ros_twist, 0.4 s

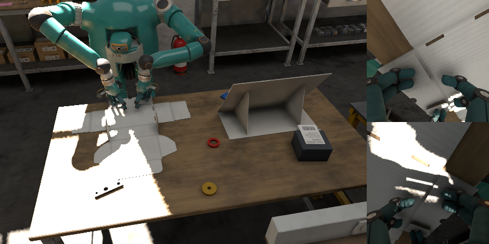R 418 -50 11, -1 19 -98, -85 -52 -9, 46, tips 0 -33 130, 12 30 130, -12 32 130. L 416 59 10, 0 -18 -98, 87 -49 9, 47, tips 0 33 129, 12 -30 129, -12 -32 130. Base. Camera 1594 70 902, -74 13 -66, 17 99 0

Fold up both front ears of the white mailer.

right_twist: {linear: {x: -0.003, y: -0.072, z: 0.151}, angular: {x: 0.09, y: -0.21, z: 0.85}}
right_gripper: {position: 0.046}
right_thumb: {thumb_x: 0.000, thumb_y: 0.000, thumb_z: 0.000}
right_index: {index_x: 0.000, index_y: 0.000, index_z: -0.002}
right_middle: {middle_x: 0.000, middle_y: -0.003, middle_z: 0.002}
left_twist: {linear: {x: -0.004, y: 0.070, z: 0.151}, angular: {x: -0.08, y: -0.20, z: -0.85}}
left_gripper: {position: 0.046}
left_thumb: {thumb_x: 0.000, thumb_y: 0.000, thumb_z: 0.000}
left_index: {index_x: 0.000, index_y: 0.002, index_z: 0.000}
left_middle: {middle_x: 0.000, middle_y: 0.000, middle_z: 0.000}
cmd_vel: {linear: {x: 0.000, y: 0.000}, angular: {z: 0.000}}
